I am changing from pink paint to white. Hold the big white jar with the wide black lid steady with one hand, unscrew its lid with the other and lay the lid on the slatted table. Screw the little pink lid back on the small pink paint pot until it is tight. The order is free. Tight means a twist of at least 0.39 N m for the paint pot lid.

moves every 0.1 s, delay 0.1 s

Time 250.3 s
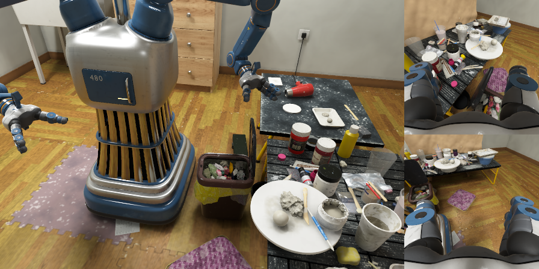C536 R380622422582534455451503413115t500428616i515570617m485570617e307547490 L560627490536535413410488458114t500572616i515429617m485429617e553540504

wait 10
R500503500 L500503500
R500510500e500510500 L500510500e500510500
R500517500e500518500 L500517500e500518500
R500520500e500521500 L500520500e500521500
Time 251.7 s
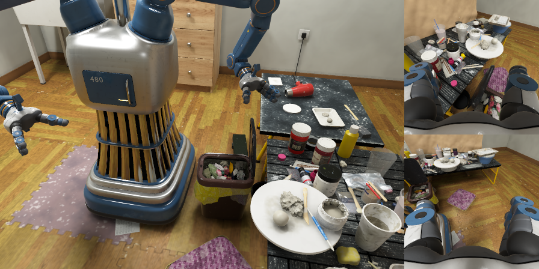C536 R380626422582534455451504413115t500428616i515570617m485570617e307549490 L560631490536535413410488458114t500572616i515429617m485429617e553542504

R500517500e499518500 L500517500e500518500
R500512500e499512500 L500512500e500511500
Le500504500
hold
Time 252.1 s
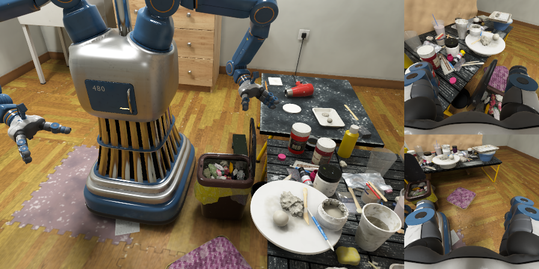C536 R380632421582534455451503413115t500428616i515570617m485570617e307557490 L560637489536535413410488458114t500572616i515429617m485429617e553549504

hold
hold
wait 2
L499500498500500502500
L498501495500501504500e501494499
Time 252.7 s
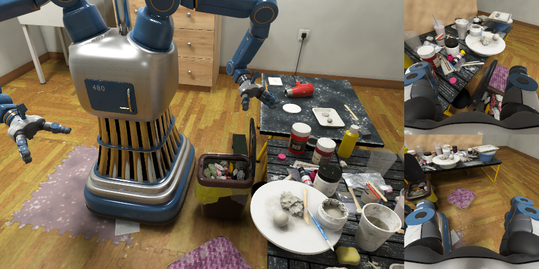C536 R380632422582534455451503413115t500428616i515570617m485570617e307556490 L560637489536535413410488458114t500572616i515429617m485429617e553549504

L497502490501503507500e501490501
L496502487501504509500e501486501
L494502483502505512500e501483501
L492502480503506514500e501480502
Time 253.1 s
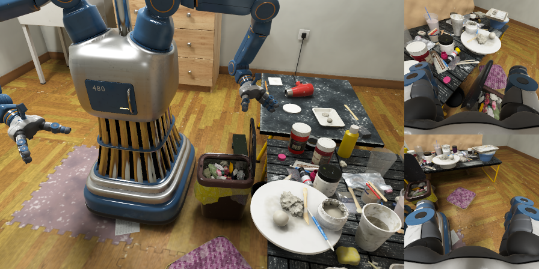C536 R380632421582534455451503413115t500428616i515570617m485570617e307556490 L559638486529539413410480461114t500572616i515429617m485429617e553546504

L491501479505508514500e500477501
L491499479508509514500e499473502
L490499480510510514500e498472502
L492496482513511512500e497469500
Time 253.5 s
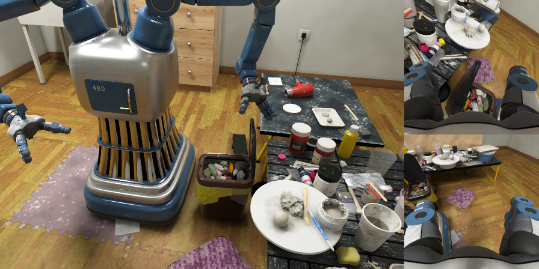C536 R380632422582534455451503413115t500428616i515570617m485570617e307557490 L555638476510550414412464468114t500572616i515429617m485429617e553536505

L495494485516511509500e496468498
L500493489518510505500e494467498
L507492494520509500500e492466500
L514489498522508496500e490465500
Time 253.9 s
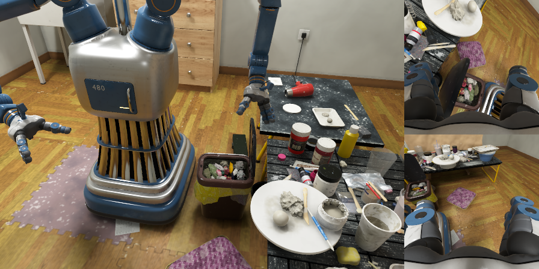C536 R380632422582534455451503413115t500428616i515570617m485570617e307556490 L553636469490568428413459473114t500572616i515429617m485429617e552522505

L522485500522506491500e488465498
L531481501521504486500e487467496
L537476500520502483500e486468495
L542470498517500480500e486470496
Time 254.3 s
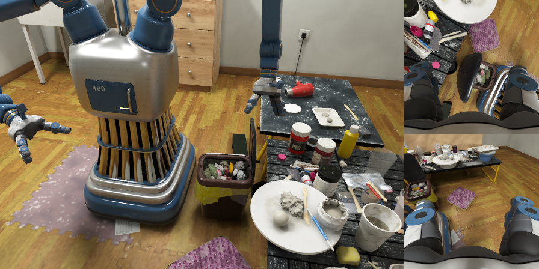C536 R380632422582534455451503413115t500428616i515570617m485570617e307557490 L562630469495589454406480471114t500572616i515429617m485429617e547507504

L544465496514499478500e485472496
L542462493511498477500
L540460490508498477500
L535459489506498478500
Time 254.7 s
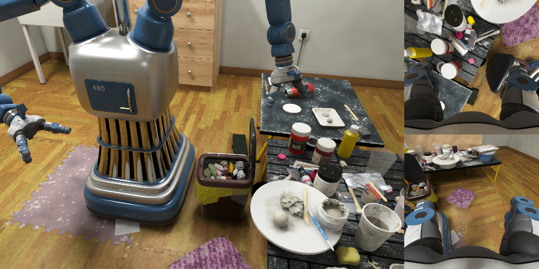C536 R380632422582534455451503413115t500428616i515570617m485570617e307557490 L580615466526593475406517469114t500572616i515429617m485429617e540495502

L528462489503498481500e489485497
L522468490501499484500
L516475491501500488500
L510483494500499492500
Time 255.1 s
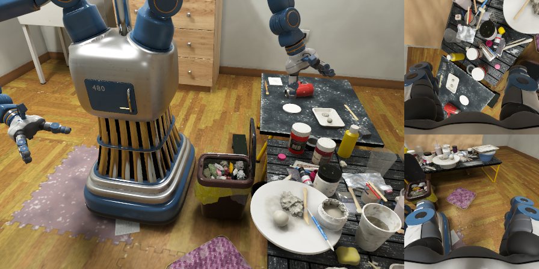C536 R380632421582534455451503413115t500428616i515570617m485570617e307556490 L593599461552583480416545469114t500572616i515429617m485429617e535488501

L504492497
L501498500500500499500
hold
L500500500
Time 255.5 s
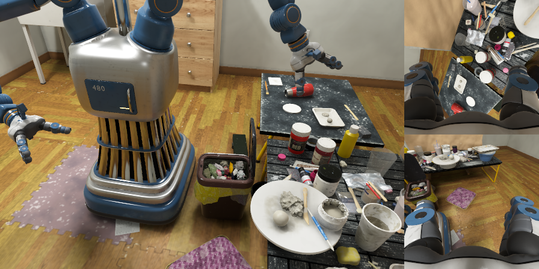C536 R380632422582534455451503413115t500428616i515570617m485570617e307557490 L596594460558579481420551469114t500572616i515429617m485429617e534486500

hold
L500503499499499500500t500495500i500505500m500505500
L500509497497497500500e506507499
L499519494493494501500i500505500m500505500e513517503
L498532489488491502500t500496500i500504500m500504500
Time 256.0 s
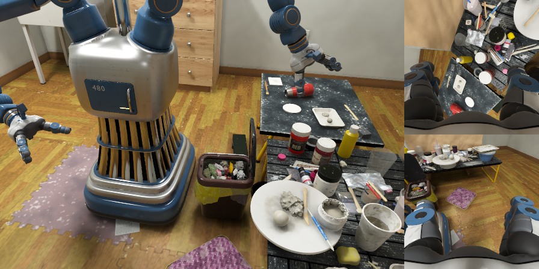C536 R380632422582534455451503413115t500428616i515570617m485570617e307556490 L596596459559579481421551466112t500568616i515433618m485433618e535488500

L497541487485488502500t500495500i500504500m500504500
L497544485484487501500t500498500i500499500m500499500
L497545484484486501500t500494502i500504501m500504501
L497546485483486501500t500499500i500501500m500501500e519565519
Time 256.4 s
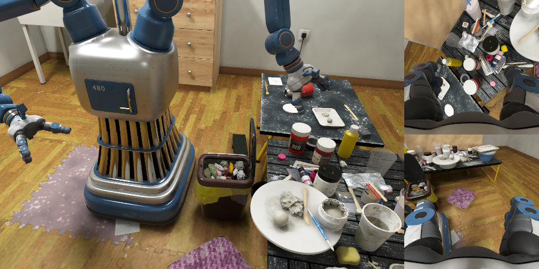C536 R380632422582534455451503413115t500428616i515570617m485570617e307556490 L595612454560576475427539444104t500564616i515437618m485437618e546506507

L497547484483486501500t500496501i500503501m500503501e514570517
L497547485483486501500t500490501i500508501m500508501
L497546484483487501500t500482502i500514502m500514502
L498545484484488501500t500503499i500498499m500498499
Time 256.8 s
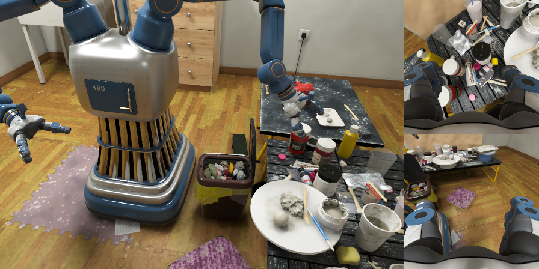C536 R380632421582534455451503413115t500428616i515570617m485570617e307556490 L593633447565570470442520421096t500559617i515440619m485440619e553536513

L502543485487490501500t500508498i500495498m500495498
L508540486490492501500e491551493
L513535488494496501500e491541489
L517529490498499500500
